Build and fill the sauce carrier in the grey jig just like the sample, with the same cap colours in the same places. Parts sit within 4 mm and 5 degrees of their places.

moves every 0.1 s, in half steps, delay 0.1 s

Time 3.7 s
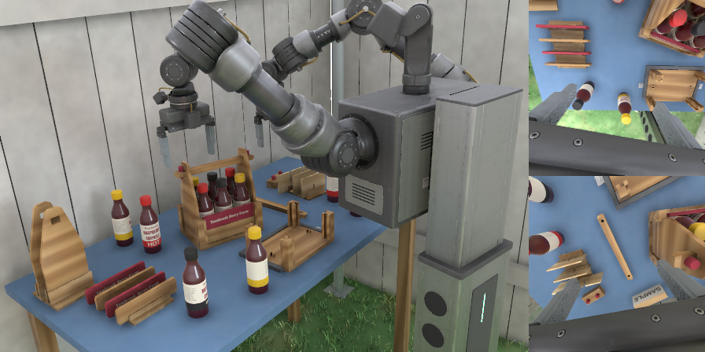C522 R502627632500600500421500439110e567534625 L449606543500600500579500561110e471528484

hold
R506502505500504500500
R518506514500512500500
R539514531500524500500
R565522550500538500460
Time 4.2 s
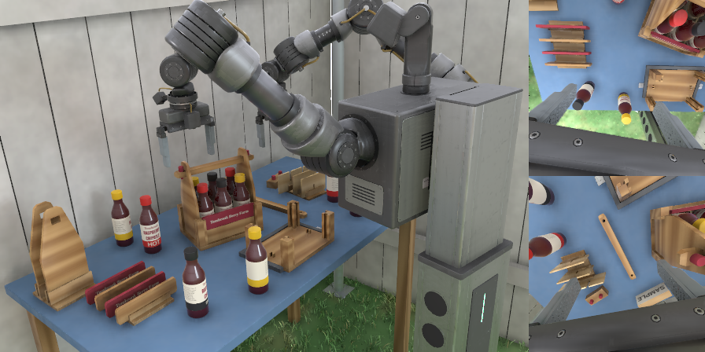C522 R505628634500600500416500446110e569534628 L449606543500600500579500561110e471528484

R582528564500548500460
R589528569500552500460e561502586
R584528566500550500460e561510586
R571524555500544500460e555520581
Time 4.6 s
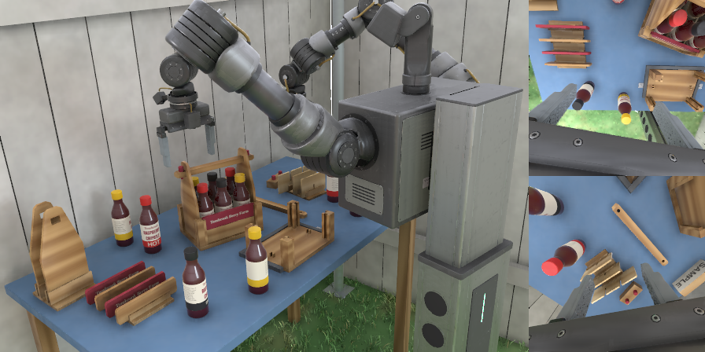C522 R522634648499600500403499477053e581534645 L449606543500600500579500561110e471528484

R553518541500534500471e543520560
R536512526500522500500e528512536
R519506513500510497500e513504515
hold
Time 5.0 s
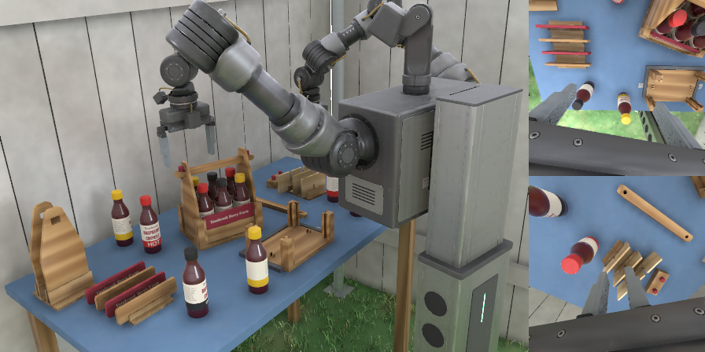C522 R530637654500600500400500495024e588536654 L449606544500600500579500561110e471528484

hold
R500500500500500500500
hold
hold
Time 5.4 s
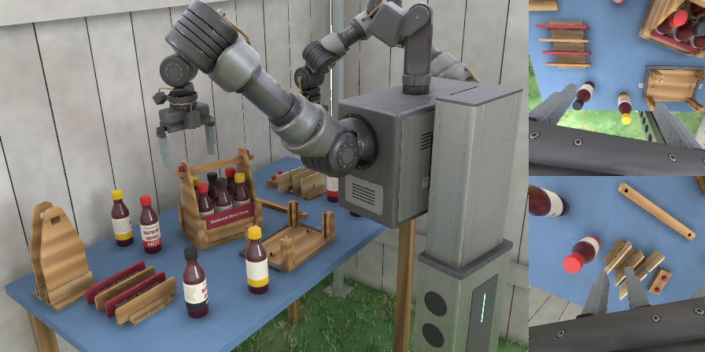C522 R530637654500600500400500495024e588537654 L449606543500600500579500561110e471528484

R500494500 L503494500
R500484500e499484498 L500484500e500484500
R500474500e500472500 L500472500e500472500
R500464500e498462501 L500464500e497462500
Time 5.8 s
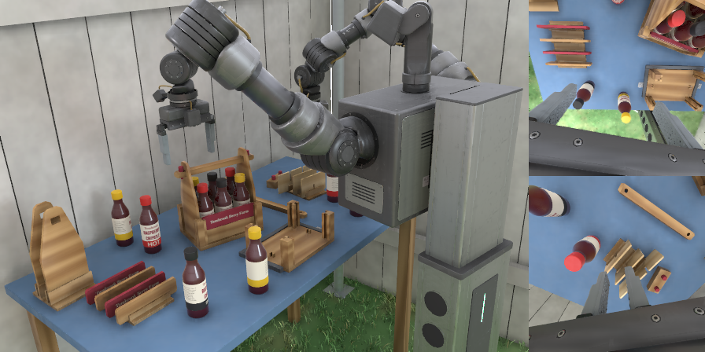C522 R530634654500600500400500495024e588534654 L449603544500600500579500561110e471525484

R502458499e500458500 L502458499e500458500
R500446500e503450498 L500448500e504452499
R500446500e503450498 L500444500e506450501
R500448500e503452498 L502446499e503452500
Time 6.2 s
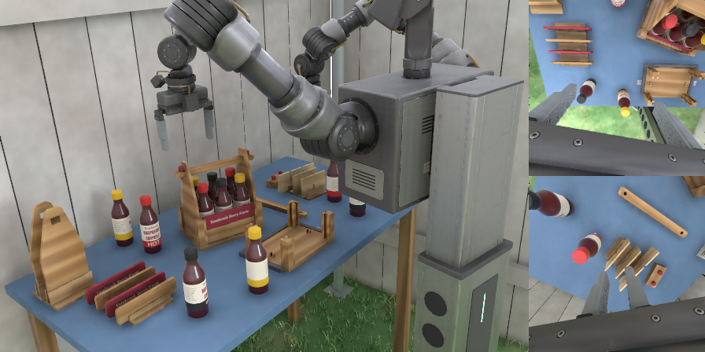C522 R530624654500600500400500495024e588524653 L449593543500600500579500561110e472516484

R500454500e502454499 L502452499e502454499
R500454500e500454500 L500456500e500456500
R500458500e498456501 L500458500e498456501
R500456500e501456502 L501458502e498456501
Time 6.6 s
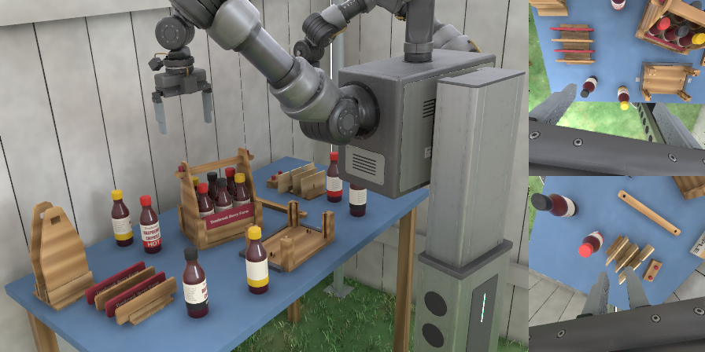C522 R530614654500600500400500495024e588515653 L449584543500600500579500561110e472506484

R502456499e500456500 L501456502e500456500
R500456500e500456500 L500456500e500456500
R500454500e500454500 L502454499e500456500
R500456500e500456500 L502456499e500456500
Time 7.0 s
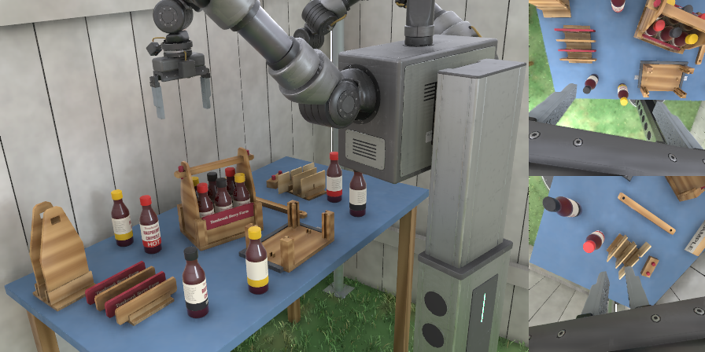C522 R530605654500600500400500495024e588506653 L449575543500600500579500561110e472497484

R500456500e500456500 L500456500e500456500
R500456500e500456500 L500454500e500456500
R500458500e501456502 L500456500e500456500
R502458499e501456502 L500458500e498456501
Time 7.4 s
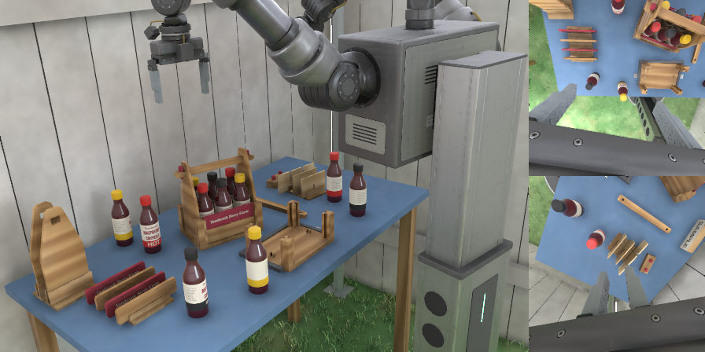C522 R530596654500600500400500495024e588497653 L449566543500600500579500561110e472489484

R503456500e501454502 L500456500e500456500
R501454502e500454500 L500454500e500456500
R500454500e500456500 L500456500e500456500
R500456500e500456500 L503456500e500456500
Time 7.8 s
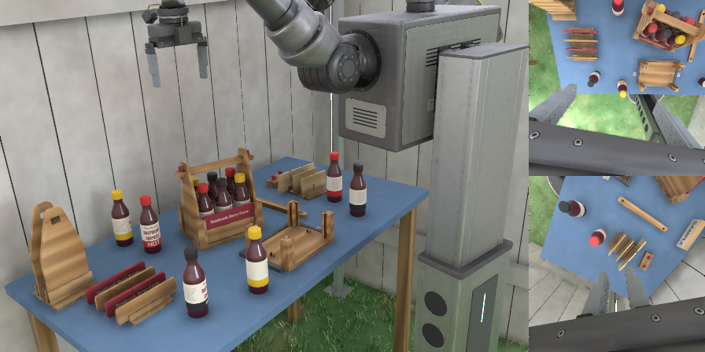C522 R530587654500600500400500495024e588488653 L449557543500600500579500561110e472479484

R500458500e500458500 L502458499e500458500
R500460500e500458500 L500460500e499458498
R500466500e497462502 L500466500e494460499
R500476500e496470505 L500474500e493468500
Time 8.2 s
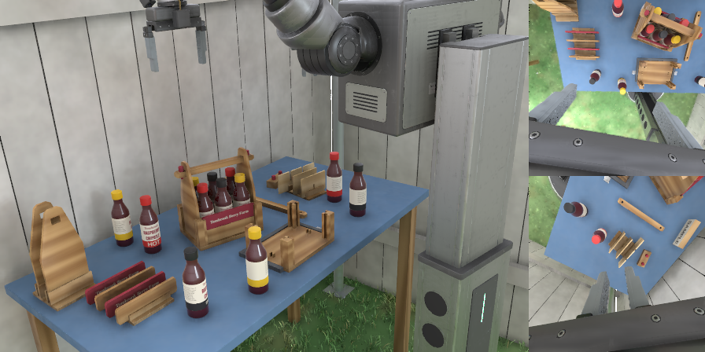C522 R530579654500600500400500495024e588480653 L449549543500600500579500561110e472471484

R500486500e498482504 L500486500e496482501
hold
hold
hold
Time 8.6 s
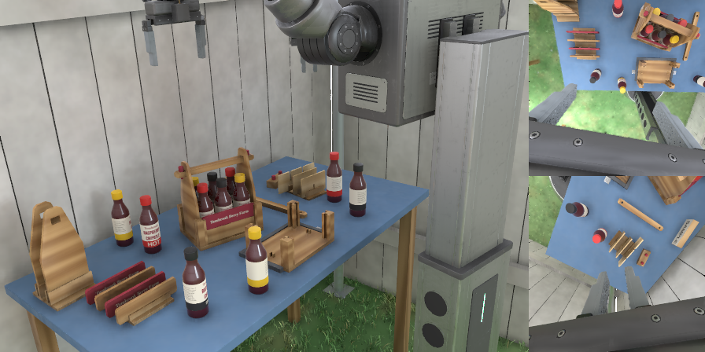C522 R530578654500600500400500495024e587478654 L449547543500600500579500561110e471469484

hold
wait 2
L500498500 B500500504
B500500510
B500500519
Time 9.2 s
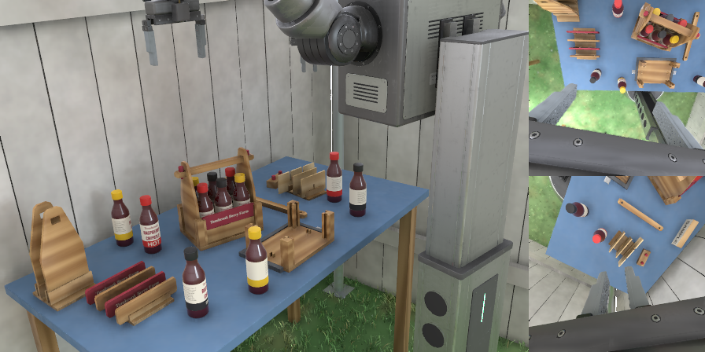C522 R529578654500600500400500494024e586477654 L449547543500600500579500562110e472469483

B500500527
L499500496 B500500535
R498498497 B500500542
B500500549
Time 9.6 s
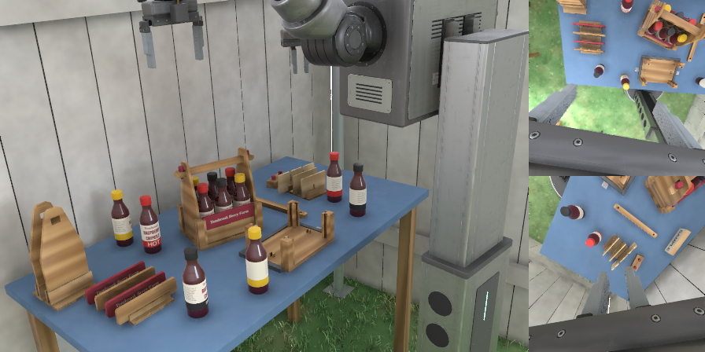C522 R519578648500600500401500486024e575477652 L449547530500600500573500568110e478469471

B500500556
B500500561
R500500497 L502498496 B500500566
B500500572
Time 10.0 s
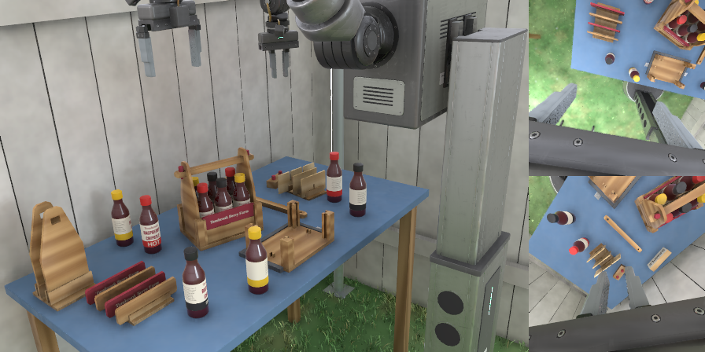C522 R502577634500600500405500469024e555477647 L453547505500600500560500580110e493469451

B500500575
B500500578
B500500581
B500500582
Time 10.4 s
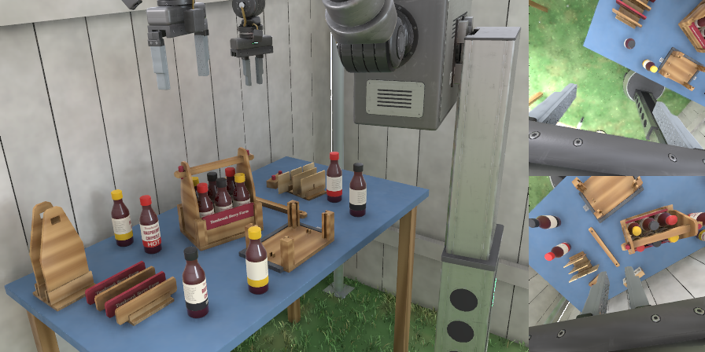C522 R483578610500600500415500448024e531478635 L466547474500600500540500591110e517469430

B500500584
R502498499 B500500583
B500500583
B500500580
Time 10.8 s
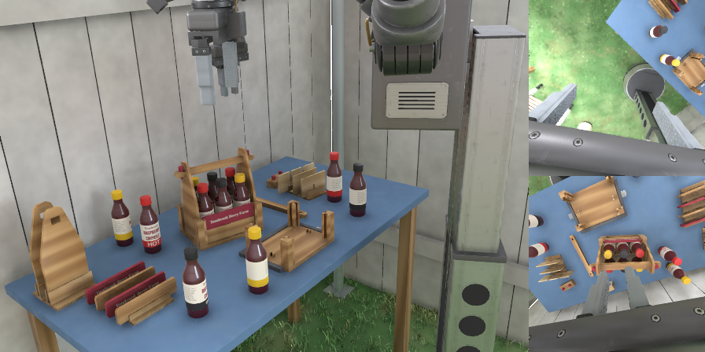C522 R469578580500600500431500428024e510477617 L487547444500600500516500599110e547469415

L501500502 B500500579
B500500576
B500500570
B500500566
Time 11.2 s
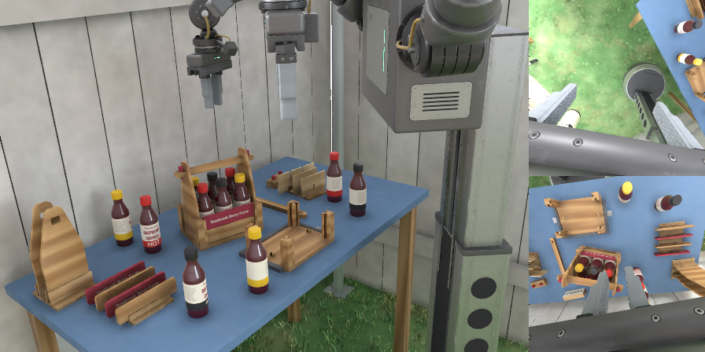C522 R464577550500600500449500414024e494477596 L512547422500600500493500600110e577469408

R500500503 B500500560
B500500554
B500500548
R500500503 B500500541
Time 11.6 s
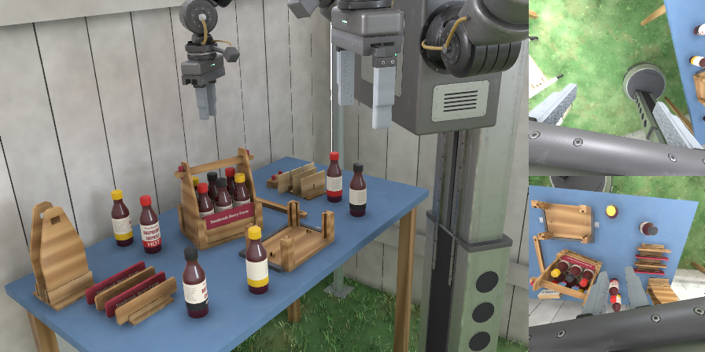C522 R464577528500600500465500406024e487478579 L535547410500600500475500597110e600469407

L497498502 B500500534
R500500503 B500500526
B500500518
R498500504 B500500510
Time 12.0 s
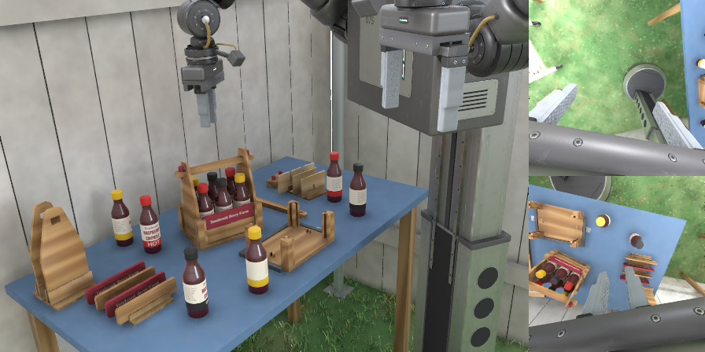C522 R466577516500600500474500403024e484478570 L547547405500600500466500594110e611469408

L498500504 B503500503
B514500500
B529500499
B542500499
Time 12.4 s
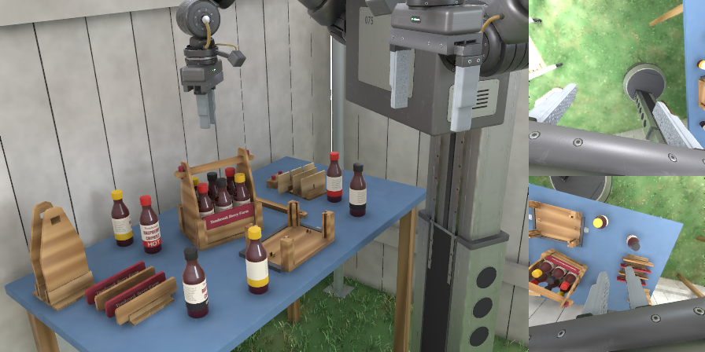C522 R465577514500600500475500403024e481477569 L548547404499600500465500594110e609469408

R484508494 B551500499
B554500500
B550500500
B541500500
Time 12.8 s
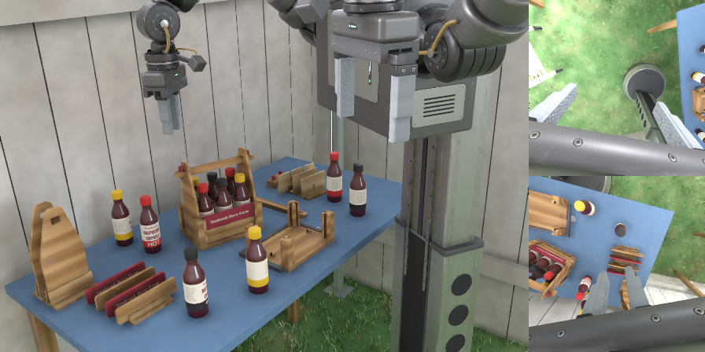C522 R444578506500600500475500403024e462477562 L526547396500600500465500594110e590469400

B526500500
B510500499
B501500494
B499500486
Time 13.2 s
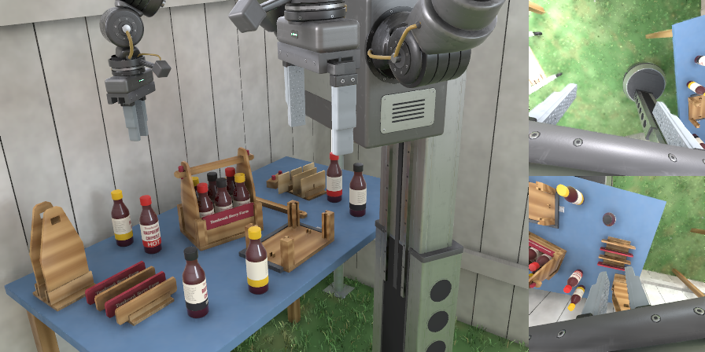C522 R432578502501600500475501403024e451477558 L514547392500600500465500594110e578469396

B500500477
L490502500 B500500467
R490504503 L486502500 B500500458
B500500450
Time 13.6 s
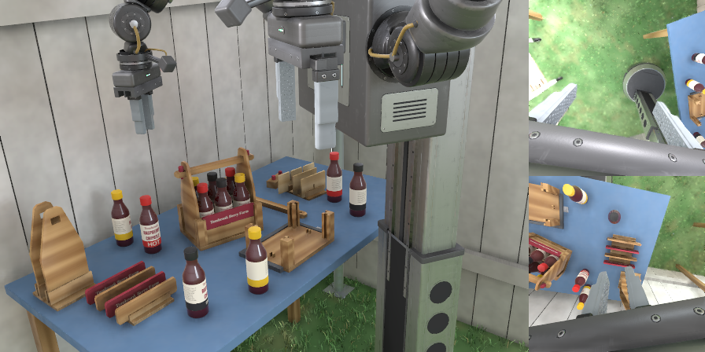C522 R432577513500600500467500405024e454477568 L505547396500600500473500596110e565469395

B500500444
B500500437
L504498502 B500500432
L498500501 B500500427
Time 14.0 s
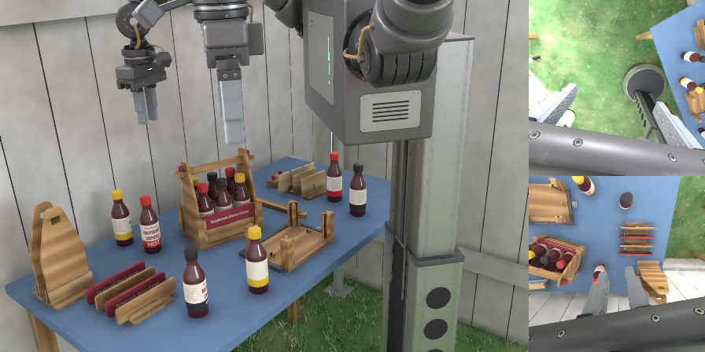C522 R431577536500600500451500413024e463477587 L482547409500600500490500600110e540469396

R496502501 B500500422
R497502502500502500500 B500500420
L500498503 B500500419
B500500419
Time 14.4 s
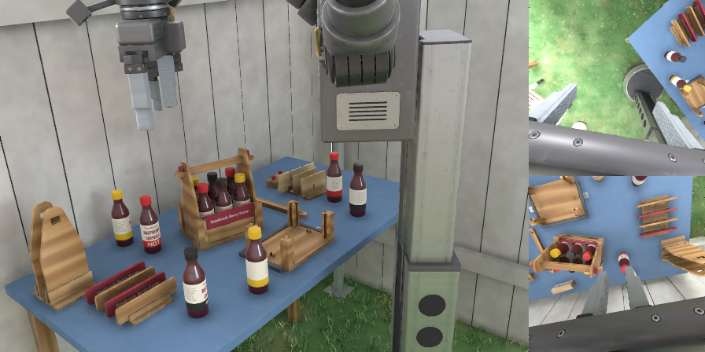C522 R436578566500600500432500427024e480477609 L455547430500600500514500599110e509468405

B500500419
B500500421
B500500424
B500500428
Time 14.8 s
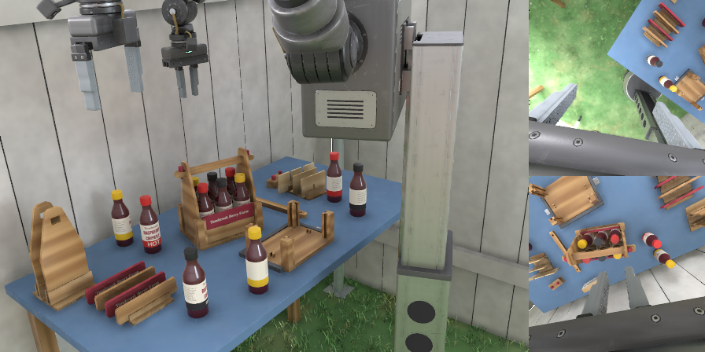C522 R449577595500600500416500446024e501477626 L435547459500600500537500593110e481468421

B500500433
B500500439
B500500445
L503500498 B500500453
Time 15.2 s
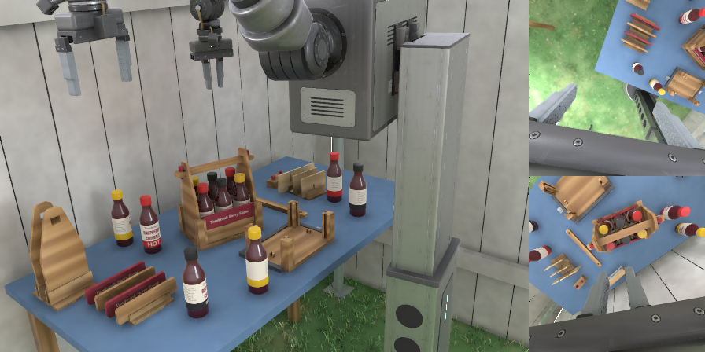C522 R464577616500600500407500463024e520477635 L423547484500600500555500584110e462468438

B500500461
R498500497 B500500470
R498500497500498500500 L499500496 B500500479
B500500489
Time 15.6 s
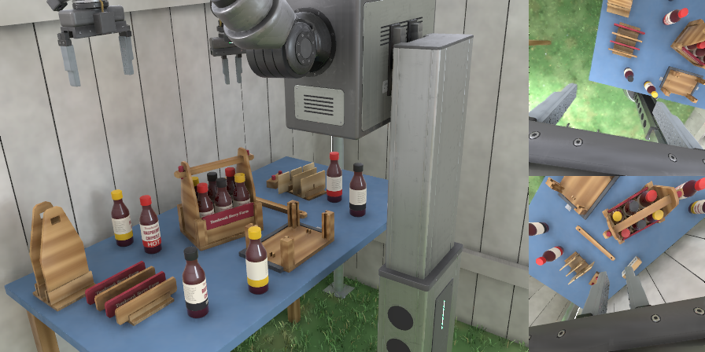C522 R474578626500600500404500473024e530477638 L419547500500600500564500577110e454468447

R499498496 L499500496
L500500497
hold
hold
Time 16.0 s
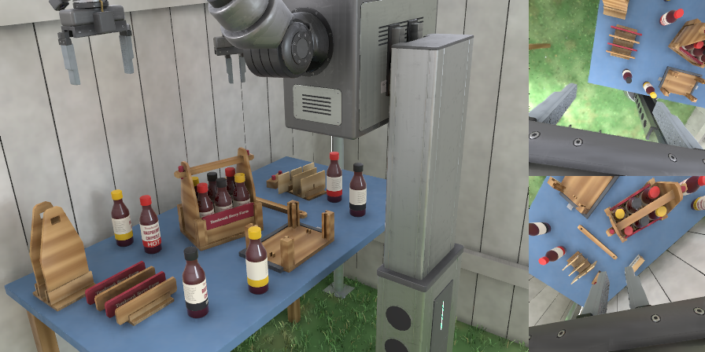C522 R475577626500600500403500474024e531477638 L419547501500600500565500576110e453469448

hold
hold
R509514509500506500500e501514519
R516530518500512500500e503530539
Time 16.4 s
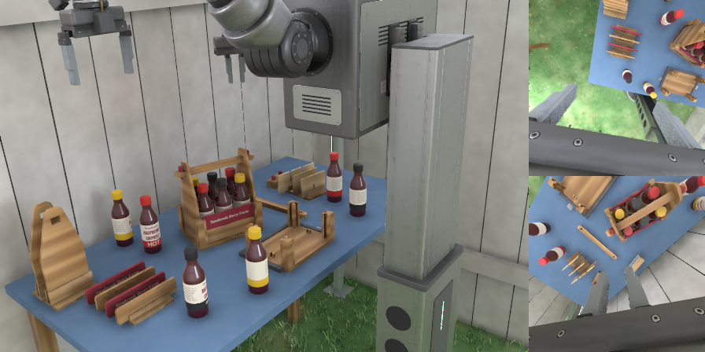C522 R475577626500600500403500474024e531478639 L419547501500600500564500576110e453469448

R531556537500522500500e510548559
R543578553500530500500e517568576
R552596563500536500500e523584587
R554600565500540500500e527592586
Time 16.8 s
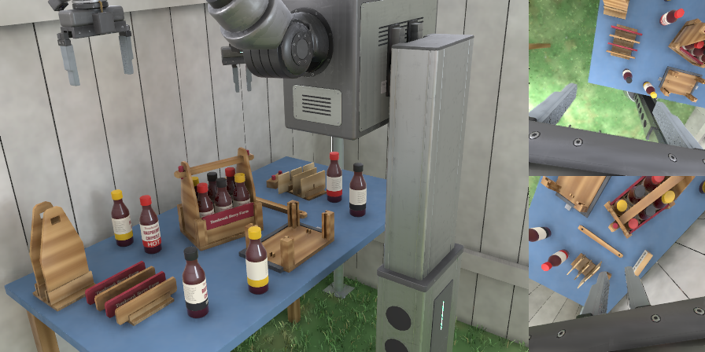C522 R481590634500600500400500491024e534491654 L419547500500600500564500576110e453469447

R554600565500540500500e534594579
R555600564500540500500e541600574
R555600564500540500500
R555600564501540502500
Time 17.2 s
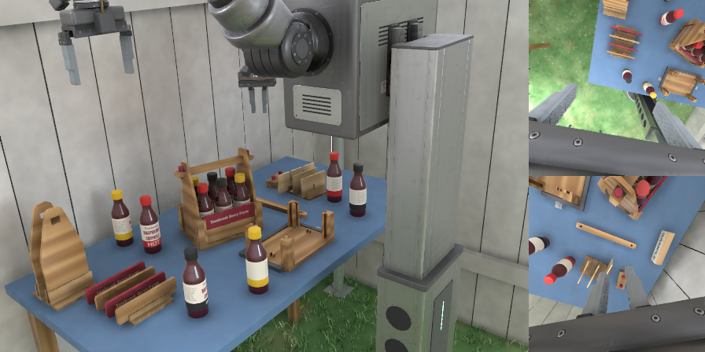C522 R491608646500600499401500515024e539506666 L419547501500600500564500576110e453469447

R554602565503540500500e549594548
R554600565502540499500
R554600565500540500500e554594535
R554600565501538502500e559592531
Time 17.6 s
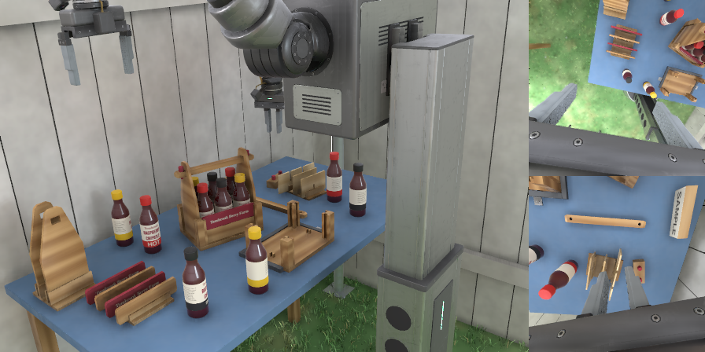C522 R503631661500600500411501546024e551529677 L419547501500600500564500576110e453469447

R555602564501540502500
R554598562500538500500
R545588554500534500500
R537576542501526502500
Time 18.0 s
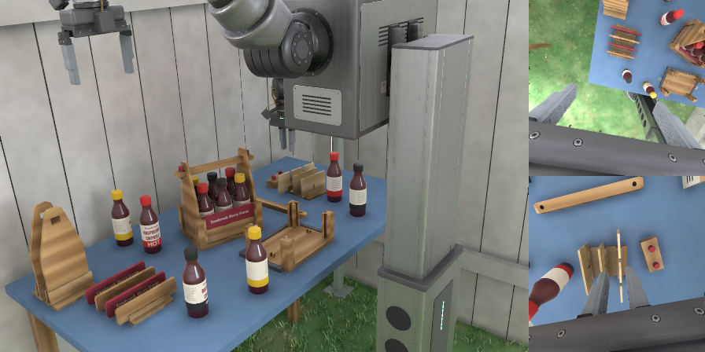C522 R514652674500600499427501568024e561545681 L419547501500600500564500576110e453469447

R521554527501516502500
R512536514500508500500
R502518503500504500500
hold
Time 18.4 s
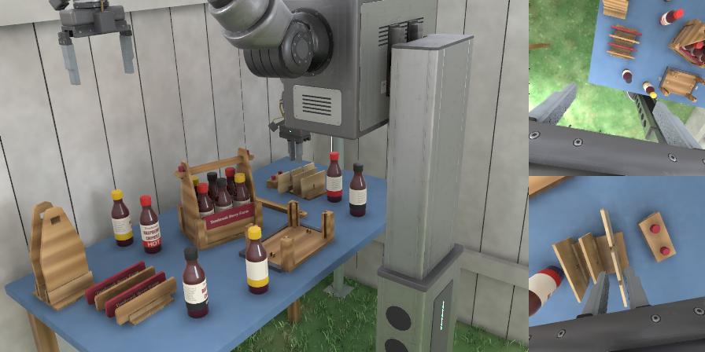C522 R518662679500600499435501576024e563551680 L419547501500600500564500576110e453469447

hold
R500498500
hold
hold
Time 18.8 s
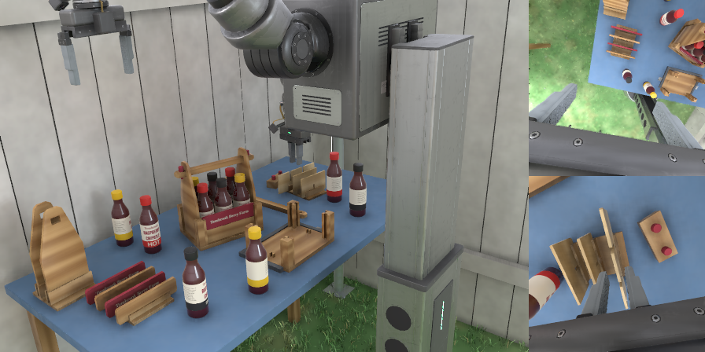C522 R518662679500600499435500576024e563551680 L419547501500600500564500576110e453469448

R500512500
R500528500503500500500
R502542499
R502546499
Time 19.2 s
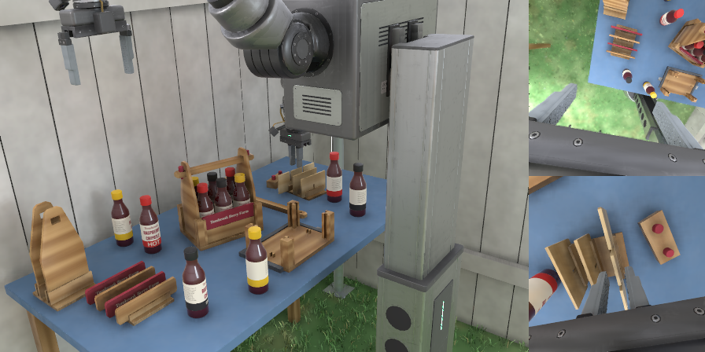C522 R518667678500600501435500576024e562554679 L419547501500600500564500576110e453469448

R500540500
R500530500
R500514500
hold
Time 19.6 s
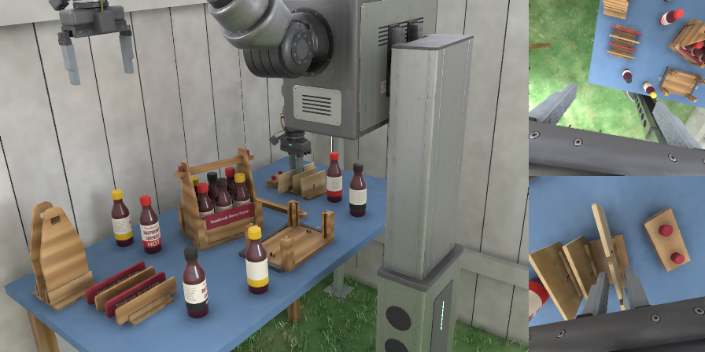C522 R518674678500600501435500576024e560559678 L419547501500600500564500576110e453469448

R500500500
R500500500500500500476
hold
hold
hold
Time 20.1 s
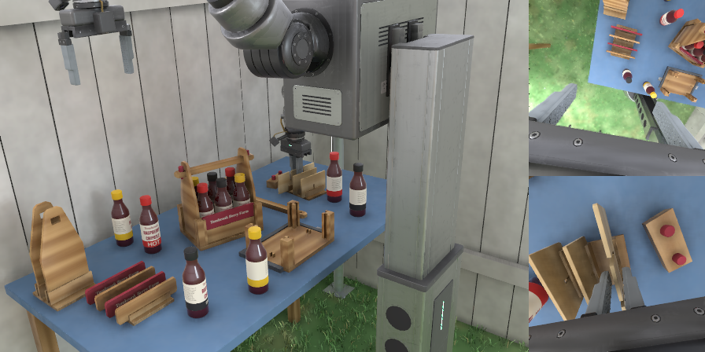C522 R518674678500600501435500576010e560559678 L419547501500600500564500576110e453469448

hold
hold
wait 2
R500484500
R500466500
